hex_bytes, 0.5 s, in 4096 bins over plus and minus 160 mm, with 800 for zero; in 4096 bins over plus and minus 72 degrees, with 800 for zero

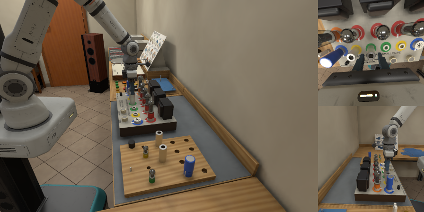R -134 392 879, 0 100 0, 24 0 -97, 40. Base. Camera 532, 1 48 88, 100 -3 0

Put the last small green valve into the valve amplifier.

806BCC570800800800A39800800800
